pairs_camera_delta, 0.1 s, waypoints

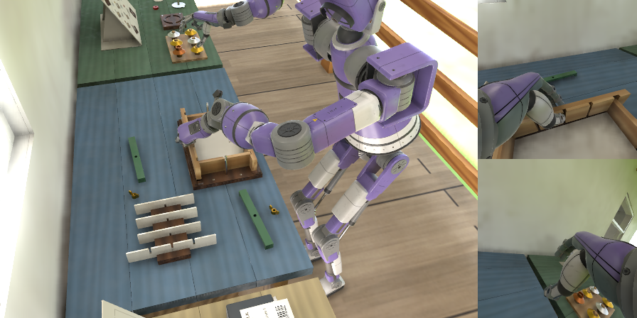R -182 -463 1542, -56 59 58, -75 -66 -5, 67, tips 15 6 124, 23 88 125, 6 88 125, -10 40 66. L -164 -68 1359, -11 31 95, 96 -21 18, 11, tips 15 -33 124, 25 -58 125, 7 -59 125, -10 -39 60. Base. Camera 946, 0 -73 -69

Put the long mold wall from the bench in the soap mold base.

R: position x=+0 y=-1 z=-1 grip=+1 thumb thumb_x=+0 thumb_y=+0 thumb_z=+0 index index_x=+0 index_y=+0 index_z=+0 middle middle_x=+0 middle_y=+0 middle_z=+0 ring ring_x=+0 ring_y=+0 ring_z=+0 | L: position x=+0 y=+1 z=+1 rotation rx=+0.6 ry=+0.3 rz=+0.4 grip=-11 thumb thumb_x=+2 thumb_y=-21 thumb_z=-7 index index_x=-2 index_y=+10 index_z=-4 middle middle_x=-1 middle_y=+9 middle_z=-4 ring ring_x=+0 ring_y=-1 ring_z=+0 | base forward=+0 left=+0 turn_left=+0.0
